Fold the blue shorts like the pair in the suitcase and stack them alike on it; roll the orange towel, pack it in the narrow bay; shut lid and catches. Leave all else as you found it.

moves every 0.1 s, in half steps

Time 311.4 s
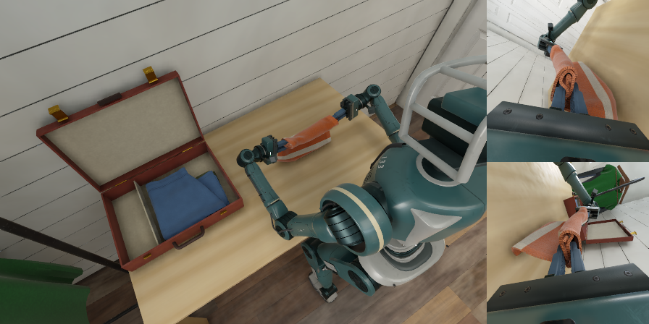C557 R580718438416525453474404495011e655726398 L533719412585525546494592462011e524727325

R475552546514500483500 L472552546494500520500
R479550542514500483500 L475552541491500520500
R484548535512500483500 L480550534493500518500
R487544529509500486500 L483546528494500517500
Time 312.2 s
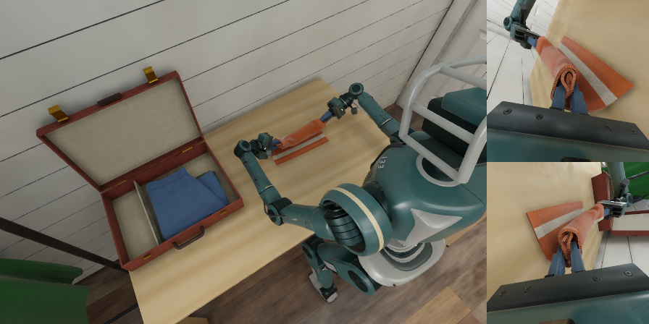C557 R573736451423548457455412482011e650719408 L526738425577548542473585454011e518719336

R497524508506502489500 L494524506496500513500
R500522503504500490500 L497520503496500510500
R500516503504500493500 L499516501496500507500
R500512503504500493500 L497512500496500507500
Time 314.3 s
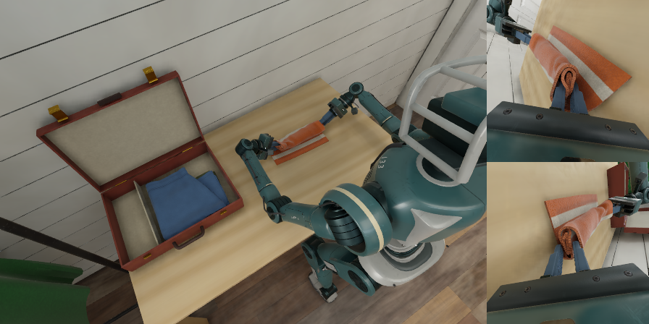C557 R578742456428556460448417478020e652717410 L525743426573555540466580451011e518718337

R524498513 L500500500
R522500512
R518500510
R518498510499502499500
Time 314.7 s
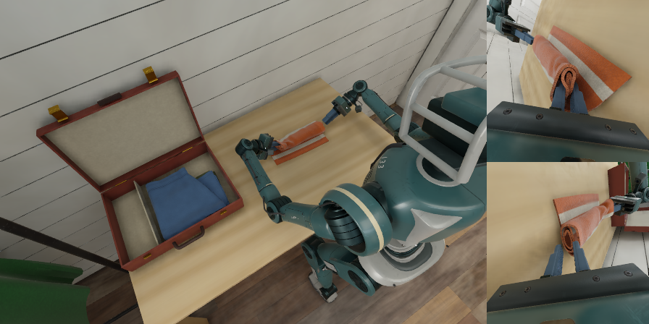C557 R583741458428556460448417478020e654716412 L525743426573555540466580451011e518718337

R517488509492506494500
R517478509485512493504
R513470507482514490500
R508468506478518488505
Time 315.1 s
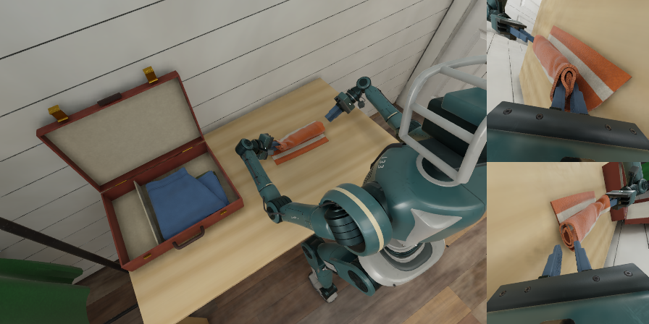C557 R586737460428556460443419490024e655715413 L525743426573555540466580451011e518718337

R504476504465526481500
R501486501452536474503
R500492500445542469500
R499494499445544469500
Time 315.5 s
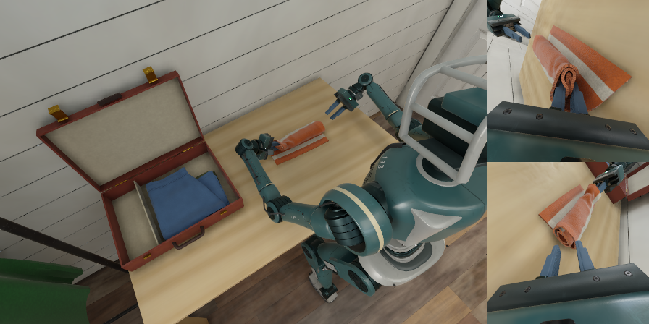C557 R587734460428556460432433528030e655714414 L525743426573555540466580451011e518718337

R499496499443544469500
R499496499443544469505
R499494501443544469500 L500500500
R499494499444544468503
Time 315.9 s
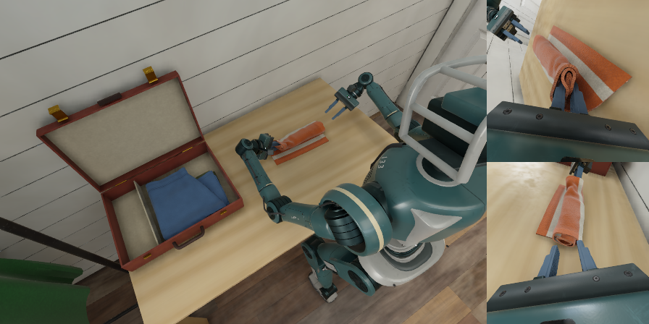C557 R586733460427556460437469571035e654714413 L525743426573555540466580451011e518718337

R499496499444544468500
R499498499444544468503
R500498500444544471500
R500496500444544471500e503498500
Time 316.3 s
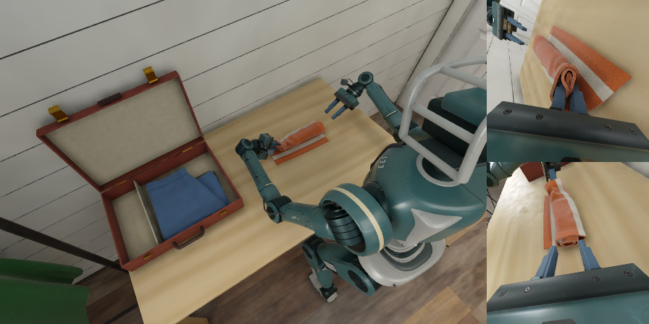C557 R586732460427556460461515591041e652715413 L525743426573555540466580451011e518718337

R499498499444544468500
R497498500444544468505
R497498500443544469500
R497500500443544469504
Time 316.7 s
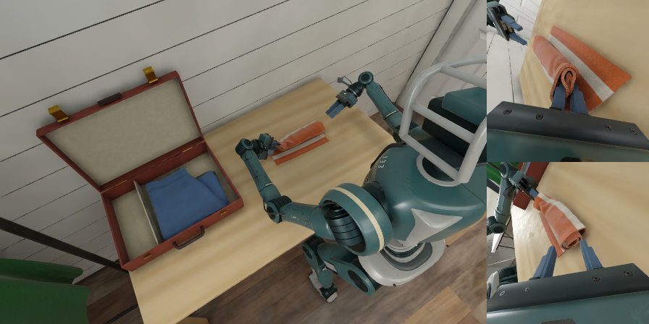C557 R586731460427556460498556583046e652715413 L525743426573555540466580451011e518718337

R497500497444542471500
R497500497445542472504e510500502
R497500497445542472500
R497502497444542471503
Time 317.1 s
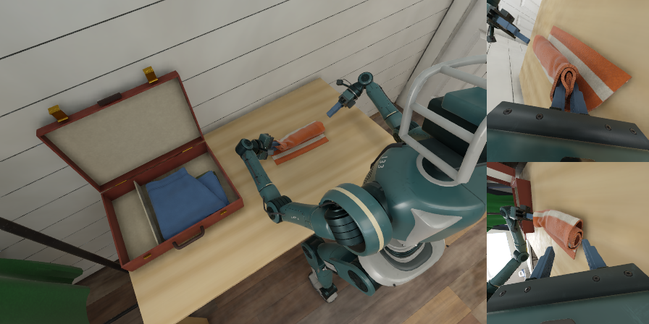C557 R585731460427555460533580549054e652715412 L525743426573555540466580451011e518718337

R494500497443542472500
R493502496443542472504
R493502496445540472500
R493502496445540472504
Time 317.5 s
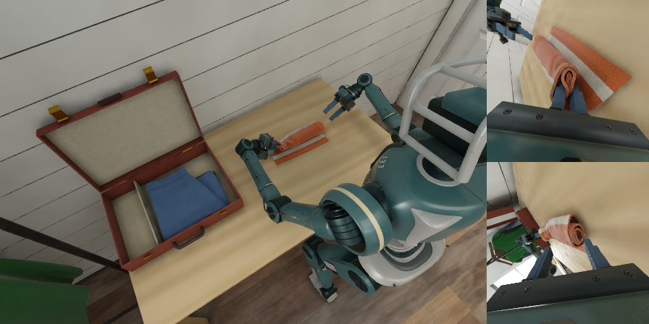C557 R584732459426554460558581501061e650716411 L525743426573555540466580451011e518718337

R492500494443540472500
R490502493443540472504
R490504493444540471500
R490504493444538471503
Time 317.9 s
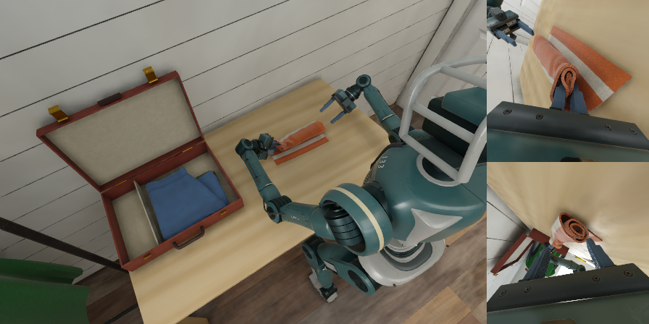C557 R582732458425552459566559453069e648717410 L525743426573555540466580451011e518718337

R489504494443538472500e501502499
R489502494443540472504e510500502
R490504493441540471500e503502497
R490504493445536472500e492504494
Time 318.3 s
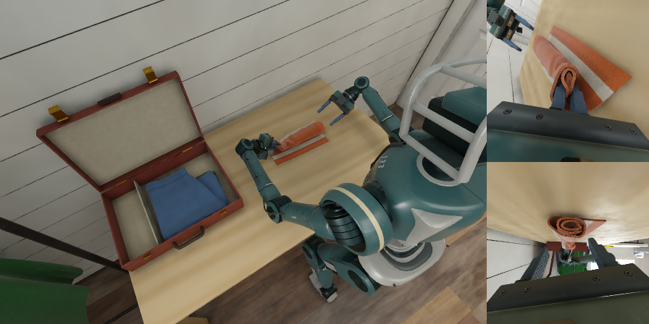C557 R580733456424551459556518419076e648717409 L525743426573555540466580451011e518718337

R493504496466522482500
hold
hold
hold
